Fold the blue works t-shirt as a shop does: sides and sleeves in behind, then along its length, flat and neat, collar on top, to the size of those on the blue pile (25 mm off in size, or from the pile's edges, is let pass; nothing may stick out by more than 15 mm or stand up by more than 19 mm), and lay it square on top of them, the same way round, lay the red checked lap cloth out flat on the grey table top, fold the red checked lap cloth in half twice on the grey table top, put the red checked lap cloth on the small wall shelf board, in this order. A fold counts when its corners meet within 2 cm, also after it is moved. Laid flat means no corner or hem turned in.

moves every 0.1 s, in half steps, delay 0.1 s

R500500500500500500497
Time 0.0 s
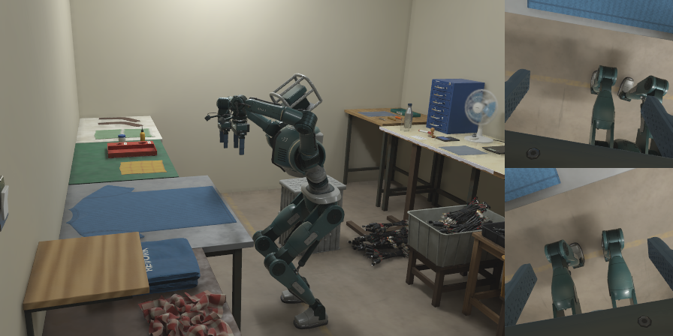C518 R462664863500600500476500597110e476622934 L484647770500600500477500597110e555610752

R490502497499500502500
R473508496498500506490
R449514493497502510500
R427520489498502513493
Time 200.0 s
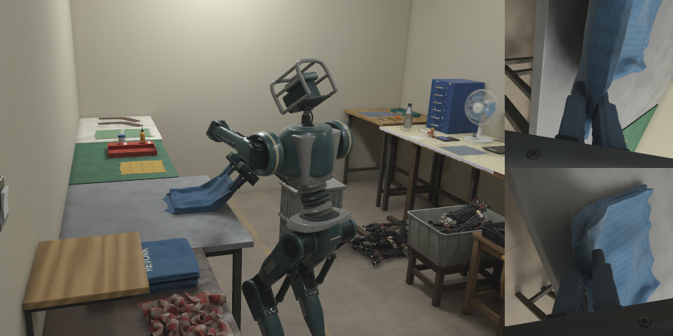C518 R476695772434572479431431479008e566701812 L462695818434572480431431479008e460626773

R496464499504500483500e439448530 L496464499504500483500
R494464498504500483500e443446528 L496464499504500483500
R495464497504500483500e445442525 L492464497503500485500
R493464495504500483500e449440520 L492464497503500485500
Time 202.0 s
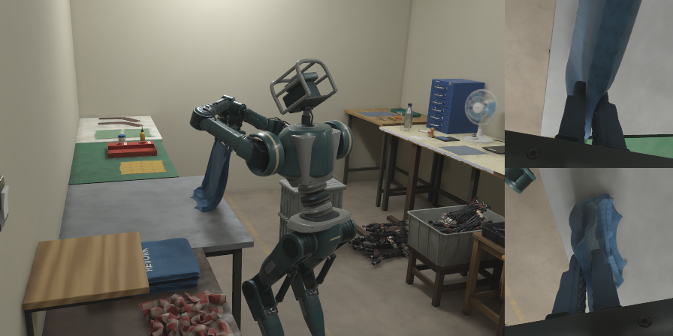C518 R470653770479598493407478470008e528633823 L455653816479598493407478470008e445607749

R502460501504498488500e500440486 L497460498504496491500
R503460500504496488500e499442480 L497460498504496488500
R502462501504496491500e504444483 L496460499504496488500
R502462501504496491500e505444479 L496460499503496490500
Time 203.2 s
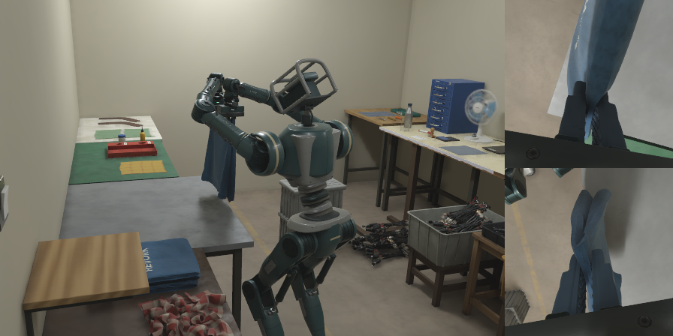C518 R475628772499600499411499455008e533599813 L453628815499600500411499455008e447599745

R509480504502494497500e510480493 L498482499501492498500
R503490502501496498500 L500490500
hold
L500500500
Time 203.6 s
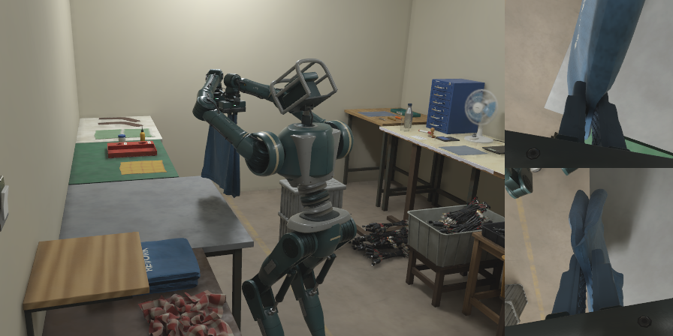C518 R477624773501600500413501451008e535595812 L453624815500600500413500451008e449596745

hold
hold
hold
hold
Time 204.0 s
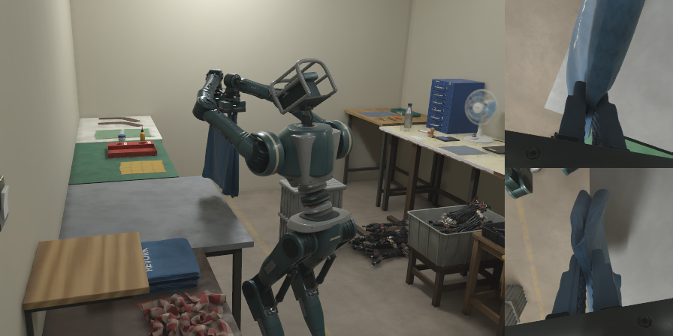C518 R477624773501600500413500451008e535595812 L453625815500600500413500451008e449596745

L499500502
hold
hold
hold
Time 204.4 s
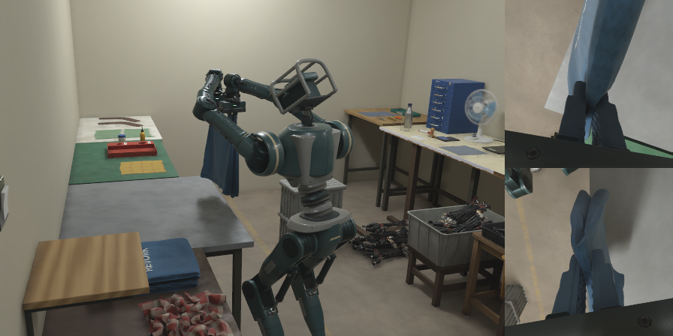C518 R477624773501600500413500451008e535595812 L453625815500600500413500451008e449596745

hold
hold
hold
hold
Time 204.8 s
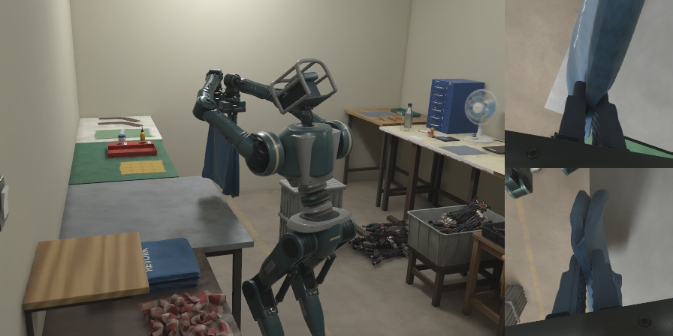C518 R477624773501600500413500451008e535595812 L453625815500600500413500451008e449596745

hold
hold
hold
hold
R507498507500496500500 L500498503501494498500
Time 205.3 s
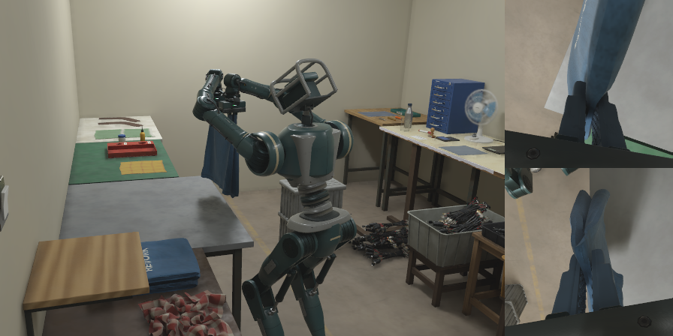C518 R477624773501600500413500451008e535595812 L453625815500600500413500451008e449596745

R516494516500490500500e517488517 L499494504501490498500
R525492527500482500500e528480527 L501492508500482500500
R530490534502476501500e534476532 L502490511500476500500
R532488538500474500500e538476532 L502488511500476500500
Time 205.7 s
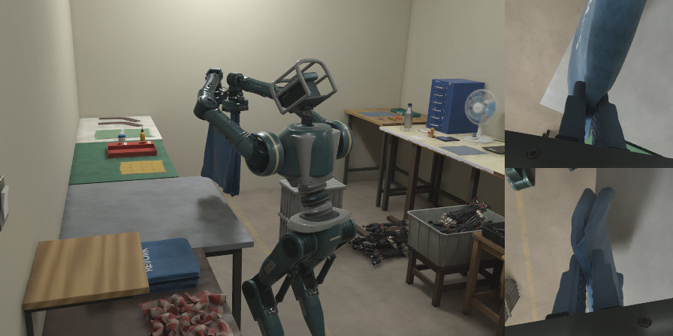C518 R481623777500600500418500443008e538593815 L453623816500600500418500442008e450595746

R532488538500474500500e540478531 L500488510500476500500
R532488538501476498500e539480528 L500488510501474498500
R531488539501476498500e539480525 L500488510503474500500
R530488541501474498500e540482523 L503490510503474500500
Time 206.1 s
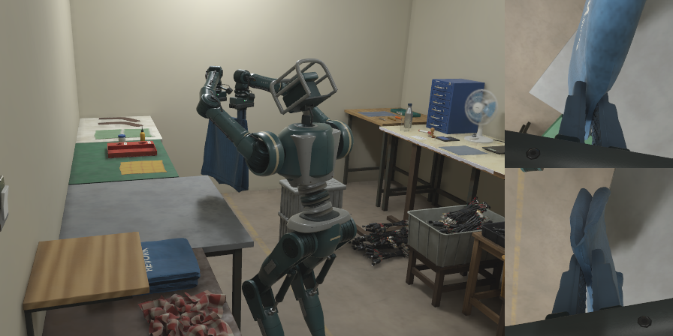C518 R488621785501600500430501428008e547588822 L453621819501600501431501428008e452594749

R531490542503474500500e536490525 L503490510501474498500
R529490542503474500500e536492525 L504490508500474500500
R526488543501474498500e537488521 L504488508502476501500
R526488543501476498500e535492520 L505488506503476500500
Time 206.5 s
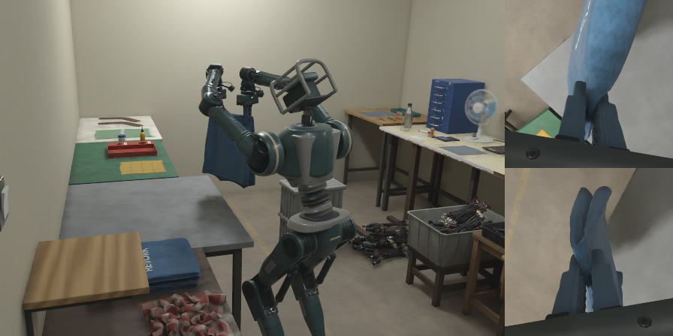C518 R494619795501600502446502416008e555585828 L454619821501600501446502416008e454592751

R526490543503476500500e535494520 L505490506503474500500
R526490546503474500500e537490514 L507490507503474500500
R525488545503474500500e539486511 L510488507503476500500
R523488543503476500500e535488510 L509488504503476500500
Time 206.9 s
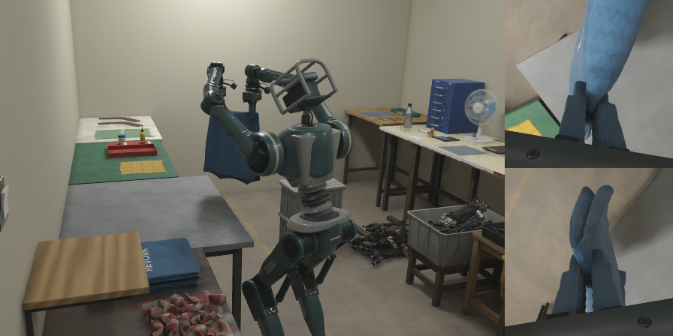C518 R500616804501600503463503407008e563583832 L455616822501600504463504407008e456591751

R523488543504476498500e531494512 L509490504503474500500
R522490545504474498500e529496511 L512490504504474498500
R519490546503474500500e531492508 L512490504504476498500
R519490546503474500500e534490504 L512492504503476500500
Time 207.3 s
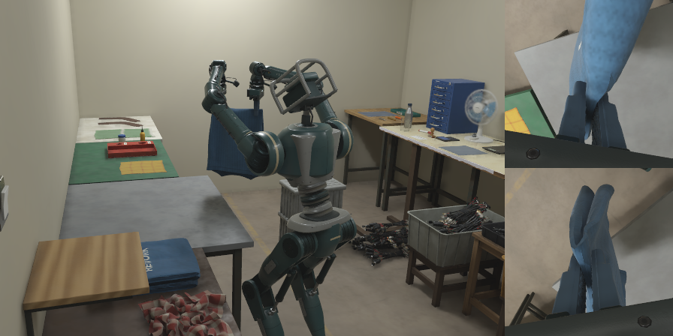C518 R505614814501600505481505402008e570581835 L457614823501600506481506402008e458589752

R519494546506476499500e532492503 L514494505503474500500
R518498547506476499500e527500510 L517498504504474501500
R516498546504474501500e523508516 L515500503504476501500
R515498545503474500500e525506513 L515500503504476501500
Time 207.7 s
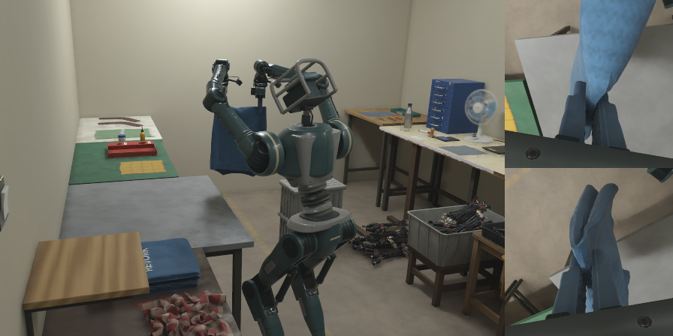C518 R509613824500600508500508400008e577580836 L461613824500600508500508400007e459588751

R515500545503476500500e525500506 L517500504504474501500
R514498546504476501500e524502507 L519498504504474501500
R512498545506474502500 L520498502504476501500
R512500545506474502500 L521500505504476501500
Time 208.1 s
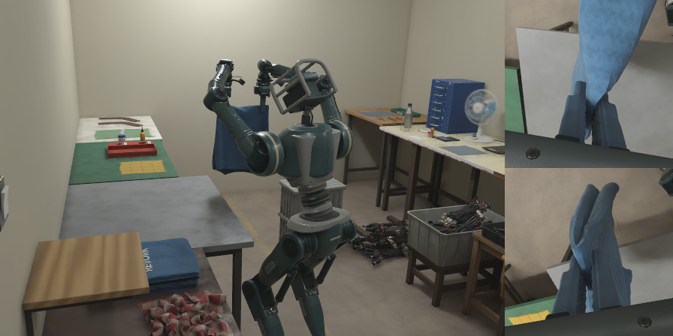C518 R512613834498599510518511402008e582581839 L464613825497599511519511402007e460587750

R510500544504476501500 L521500505504476501500
R510500544504476501500 L524500505504476501500
R508500545506474502500 L524500505506474502500
R508500545506474502500 L524500505506474502500e512484496
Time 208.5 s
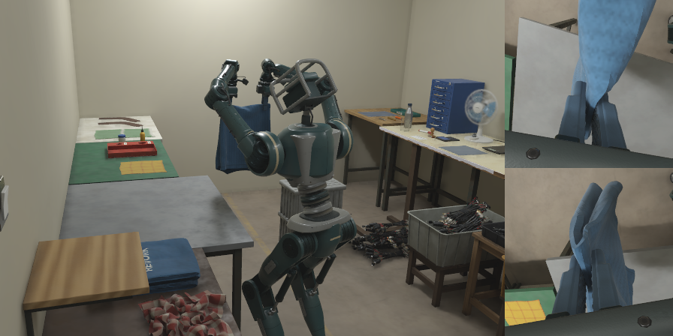C518 R514613844494599513536514408008e586584842 L469613826494599513536514408007e461585750

R507498542506476502500 L524500505506476502500
R507498542506476502500 L525500506506476502500
R505500541505476503500 L525500506505476503500
R504500542505474503500 L526498509505476503500
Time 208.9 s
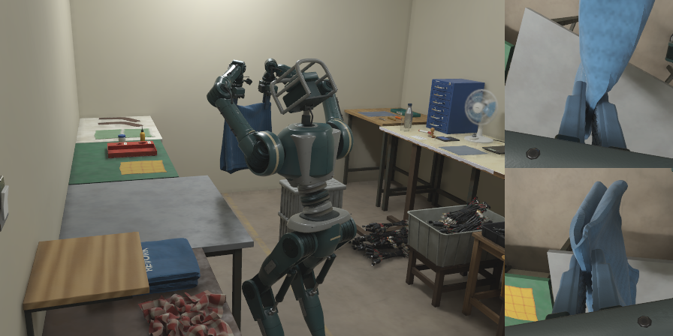C518 R515613853490598516553519417008e589587845 L475613827490598516553519417007e464582749

R504500542505474503500 L527498510505474503500
R503498541505476503500 L529500508505474503500
R502500538505478503500 L529500508505476503500
R501500530505482503500 L523500506505482503500e524488505
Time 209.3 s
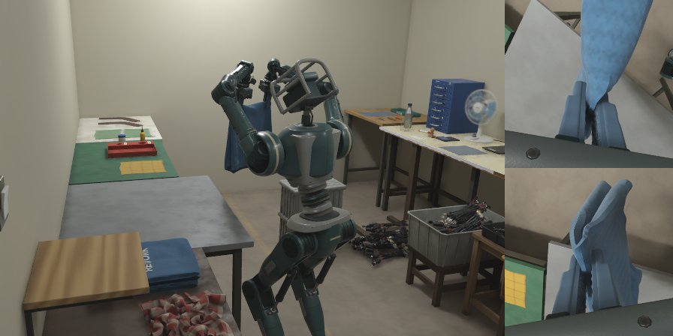C518 R516613862484597516566523429008e592591848 L481613829484597516567523429007e468580751

R501498520503486502500 L515500503503488502500e519490501
R500498510 L507498500502494501500
hold
L500500500
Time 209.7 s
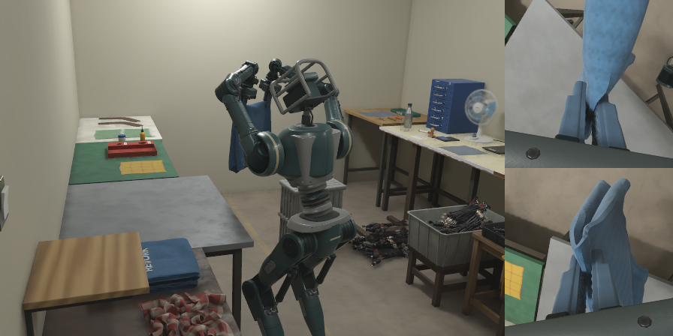C518 R516613866482597517572525435008e593592849 L484613830481597517572525435007e472578752

hold
hold
hold
hold
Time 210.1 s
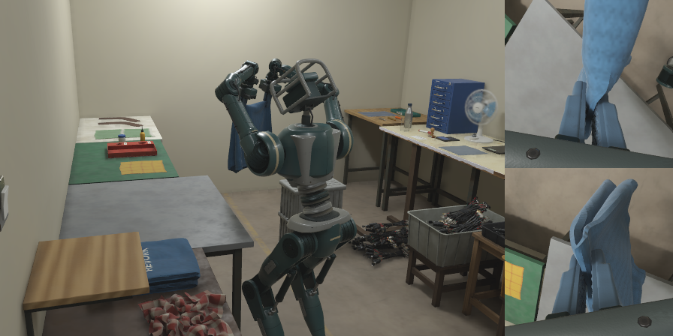C518 R516613866482597517571525435008e593592849 L484613830481597517571525435007e472578752

hold
hold
hold
B499501501
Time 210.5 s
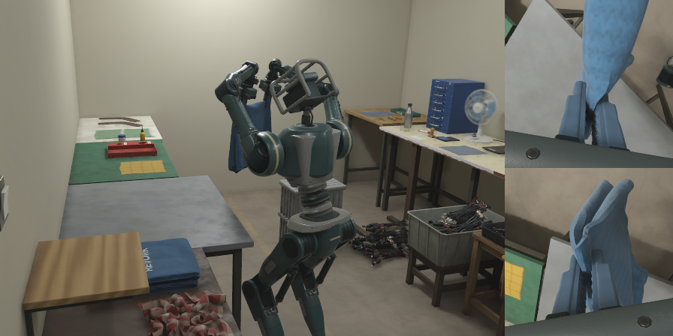C518 R516613866482597517571525435008e593592849 L484613830481597517571525435007e472578752

B499501503
B498502505
B497503506
B496504507
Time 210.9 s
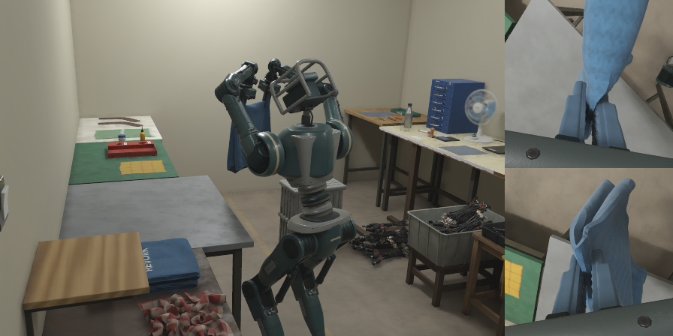C518 R515613865482597516572525435008e592592849 L483613828481597517572525435007e472578750

B496504509
B495505510
B494506511
B494506512
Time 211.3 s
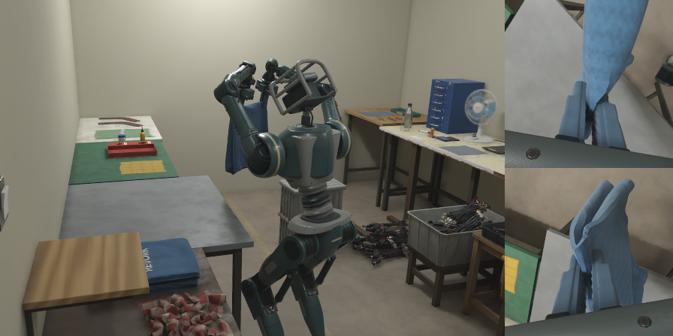C518 R511613861481597516574525437008e589592847 L480613823481597516574525437007e471578746

B494506513
B493507513
B493507514
B493507515
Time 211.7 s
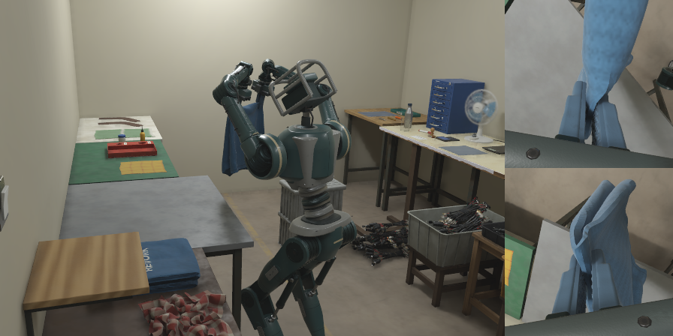C518 R506613855481597515576525440008e584592844 L476613816480597515576525440007e471578738

B493507515
B492508515
B492508515
B492508515
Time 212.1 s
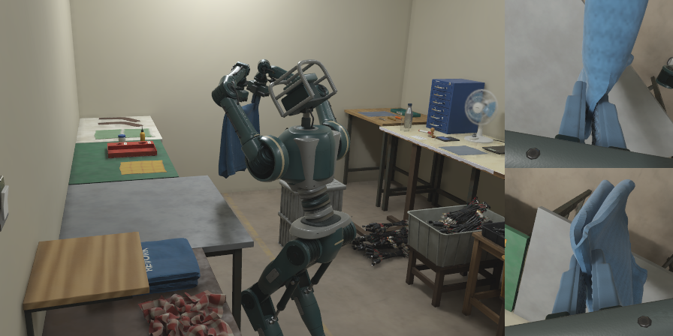C518 R499613846480597514579525444008e578592839 L472613806479597514579525444007e470578727

B493507514
B493507514
B494506513
B494506513
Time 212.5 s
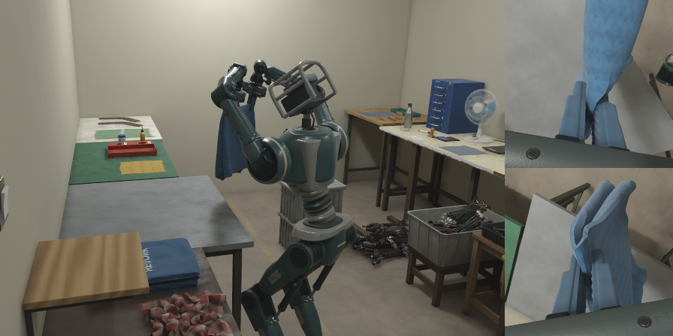C518 R495613840479597513581525447008e574592836 L469613799479597514581525448007e470578721

B494506512
B495505510
B495504509
B496504508
